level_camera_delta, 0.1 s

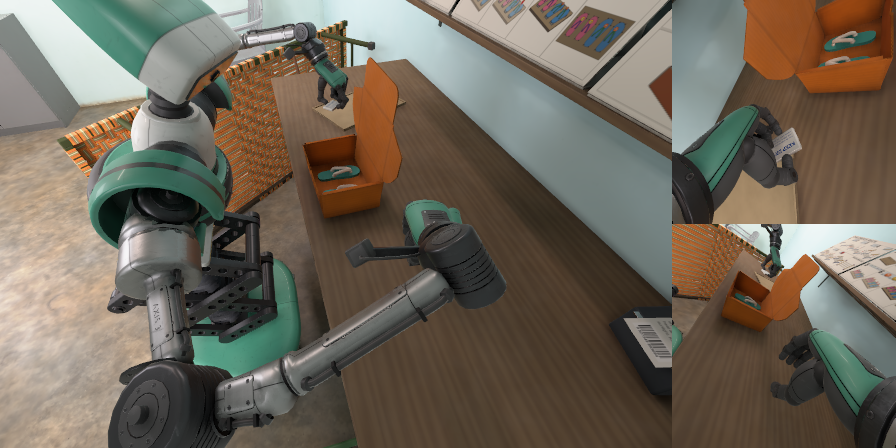R 111 410 312, 2 97 26, 8 -26 96, 38, tips 15 20 124, 21 73 125, 3 74 125, -12 74 122, -28 76 109. L -32 477 927, -4 100 0, -83 -3 56, 20, tips 17 -22 106, 17 -71 107, 6 -44 64, -10 -42 57, -22 -41 52. Base. Camera 1369, -3 75 66, 100 4 0

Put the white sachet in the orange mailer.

R500500500t500500500m500500500l500500500 L483494448499516500485t500498499i501504499m500500500r500500500l500500500 B500500500
